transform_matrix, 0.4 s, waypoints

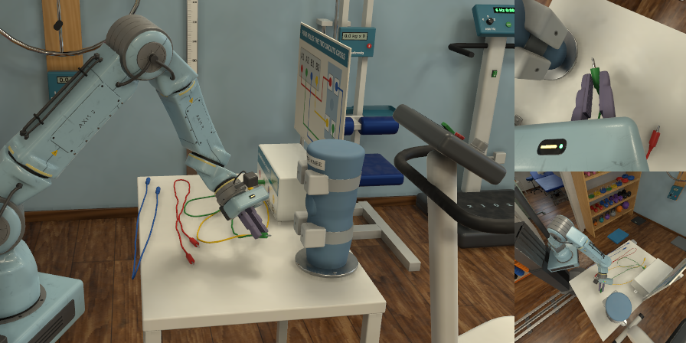R 353 -424 85, -32 -69 -65, -91 42 0, 11. Base. Camera -817 -719 673, 91 23 -35, 26 -96 4
matrix: -0.272 -0.908 -0.317 0.353 -0.586 0.418 -0.694 -0.424 0.763 -0.003 -0.646 0.085; gripper: 0.011
base: 0.000 0.000 0.000

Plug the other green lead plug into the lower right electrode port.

matrix: -0.051 -0.998 -0.047 0.326 -0.641 0.068 -0.765 -0.442 0.766 -0.009 -0.643 0.112; gripper: 0.000
